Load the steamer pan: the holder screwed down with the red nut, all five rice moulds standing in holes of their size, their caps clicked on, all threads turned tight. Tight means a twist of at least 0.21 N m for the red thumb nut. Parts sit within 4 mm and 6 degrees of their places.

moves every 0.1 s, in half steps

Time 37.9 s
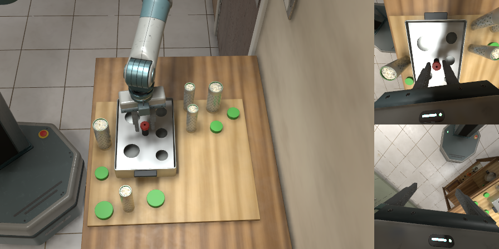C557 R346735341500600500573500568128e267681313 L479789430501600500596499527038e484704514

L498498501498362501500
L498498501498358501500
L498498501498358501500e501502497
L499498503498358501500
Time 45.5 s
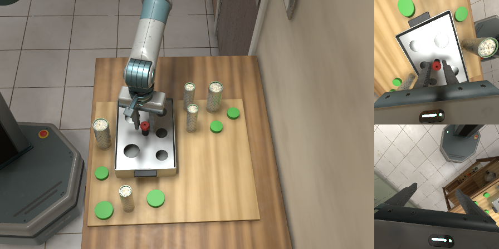C557 R346735341500600500573500568128e267682313 L479789430501600500402501518038e484706514

L498498501498358501500
L498498501498358501500
L498500501498358501500e501504497
L498500501498358501500
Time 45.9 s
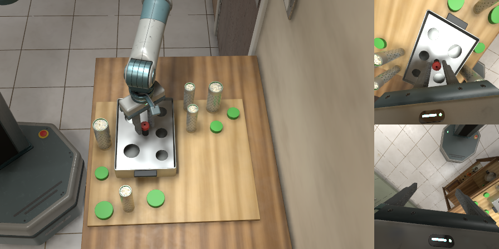C557 R346735341500600500573500568128e267682313 L479789430501600500427500432038e484707514

L499498503500358500500
L499498503500358500500
L498498501500358500500e501504497
L498498501497358499500
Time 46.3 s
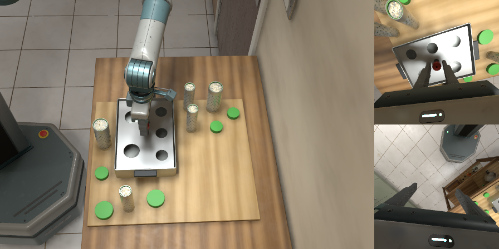C557 R346735341500600500573500568128e267682313 L479789430501600500501500400038e484708514

L498498501497358499500
L497500502500358500500e501500495
L498498501500358500500
L500498500500372500482
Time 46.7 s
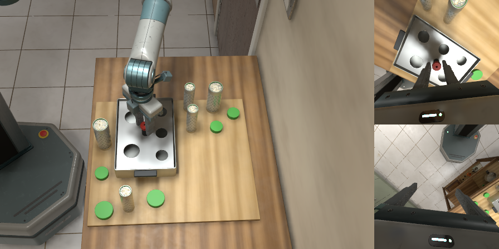C557 R346735341500600500573500568128e267682313 L479789430501600500575499433038e484708514

L498498501500450500500
L498498501500538500500
L498498501500604500500e501494497
L498498501500632500500
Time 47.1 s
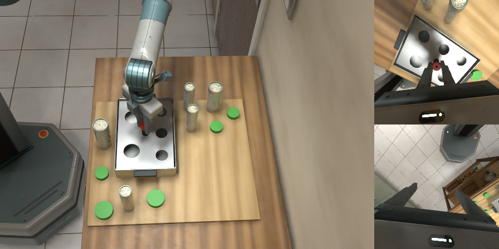C557 R346735341500600500573500568128e267682313 L479789430501600500561499421027e484708514

L498498501502640499500
L498498501502642499504
L498498501502642499500e501494495
L498498501502642499500
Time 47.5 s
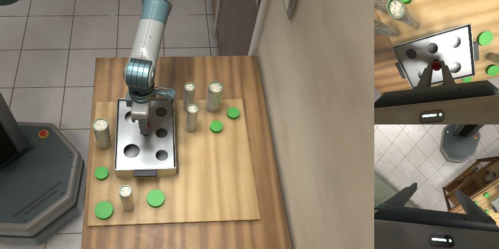C557 R346735341500600500573500568128e267682313 L479789430501600500483500402027e484708514

L498498501502642499500
L498498501502642499500
L498498501502642499500e501492495
L499498503502642499500
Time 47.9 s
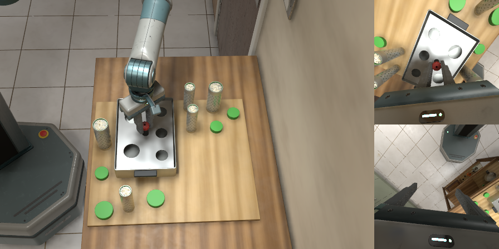C557 R346735341500600500573500568128e267682313 L479789430501600499416500446027e484707514

L499498503502642499500
L499498503502642499500
L499498503502642499500
L498498501502644499500e502492492
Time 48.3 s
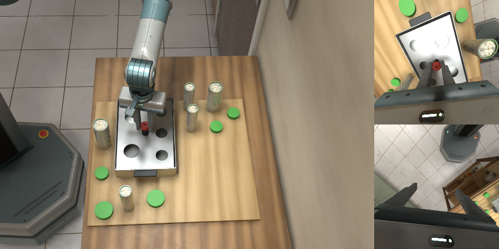C557 R346735341500600500573500568128e267682313 L479789430500600499404500526027e484706514

L498498501501644497500
L498498501501642497500
L498498501501642497500
L499498503501642497500e501492495
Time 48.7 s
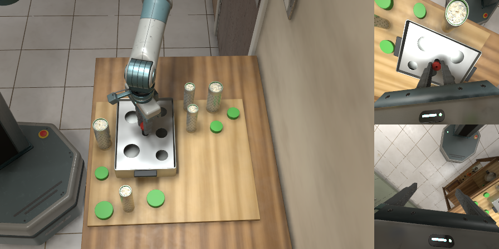C557 R346735341500600500573500568128e267682313 L479789430500600500455500589027e484706514

L499498503501642497500
L499498503501642497500
L498498501502642499500
L498498501502642499500
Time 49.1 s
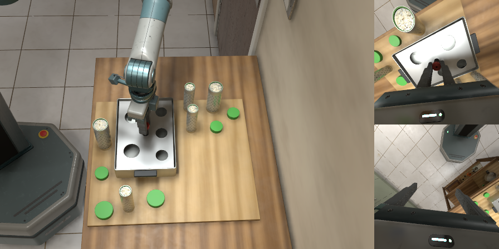C557 R346735341500600500573500568128e267682313 L479789430501600499535500594027e484705514

L498498501502642499500e503494494
L498498501502644499500
L499496503502644499500
L499496503502636499500
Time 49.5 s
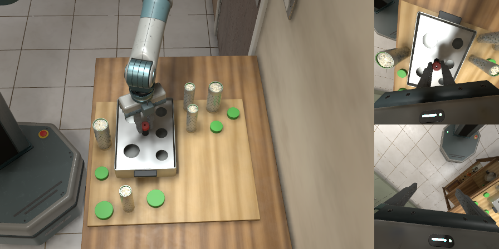C557 R346735341500600500573500568128e267682313 L479789430500600499593500536027e484704514

L499496503501596497500
L498496501501552497511
hold
L498498501
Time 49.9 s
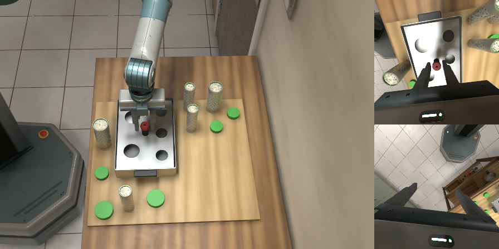C557 R346735341500600500573500568128e267682313 L479789430501600499600499505038e484704514

hold
hold
hold
hold
L498498501500456500500e502498492
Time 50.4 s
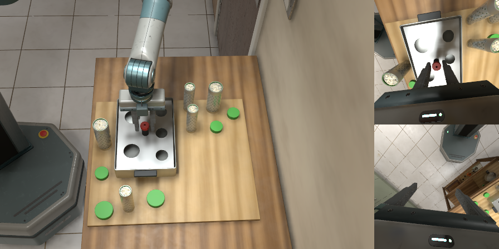C557 R346735341500600500573500568128e267682313 L479789430501600500600499506038e484704514

L498498501500412500500
L498498501498380501500
L498498501498370501500e502500499
L498498501498368501500
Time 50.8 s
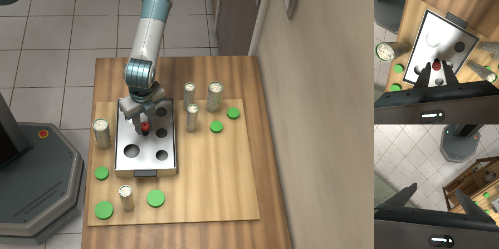C557 R346735341500600500573500568128e267682313 L479789430501600500575500567038e484704514

L498498501498368501500
L498498501500366500500
L499498503500366500500e501500495
L498498501498366501500
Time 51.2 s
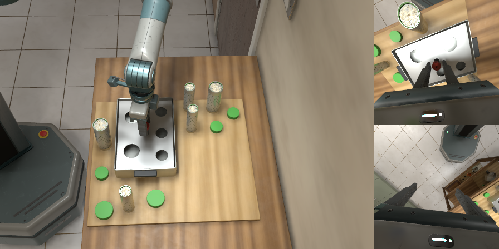C557 R346735341500600500573500568128e267682313 L479789430501600500506500600038e484705513

L498498501498366501500
L498500501498366501500
L499500503500366500500
L498498501499368498500e501504497
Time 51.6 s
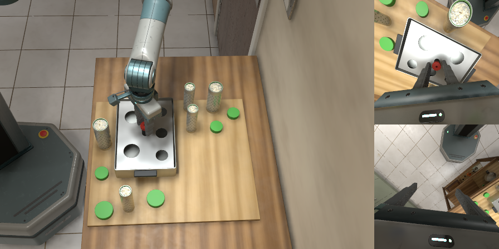C557 R346735341500600500573500568128e267682313 L479790430501600500434500575038e484706514

L498498501499368498500
L498498501497368499500
L498498501498366501500e501502497
L498498501498366501500
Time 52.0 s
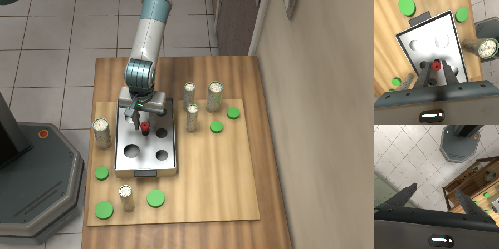C557 R346735341500600500573500568128e267682313 L479789430501600500400501507038e484706514

L498498501498366501500
L498498501498366501500
L498498501497366499500e500502500
L498500504500366500500
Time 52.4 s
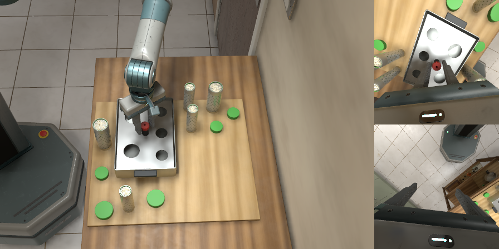C557 R346735341500600500573500568128e267682313 L479789430501600500425500434038e484707514

L498498501500366500500
L498500501500366500500
L498498501499368498500e501504497
L498498501499368498500
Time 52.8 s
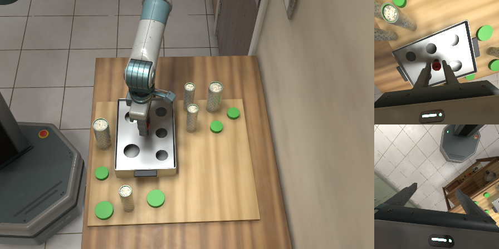C557 R346735341500600500573500568128e267681313 L479790430501600500493500400038e484708514

L498498501498380501482
L498498501498452501500e501498497
L499500503500534500500
L499500503502596499500
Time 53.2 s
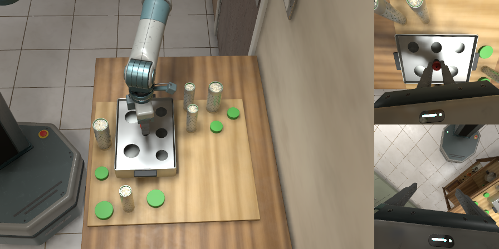C557 R346735341500600500573500568128e267682313 L479789430501600500513500401026e484708514

L499500503502620499500
L498500501502628499500e501494495
L498500501502628499500
L498498501502630499500
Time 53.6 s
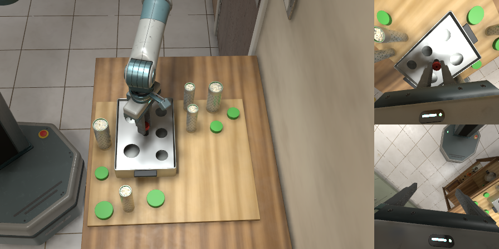C557 R346735341500600500573500568128e267682313 L479790430500600499443500418026e484707514

L498498501502630499500
L499498503502630499500
L499498503501630497500e501494490
L498498501501630497500
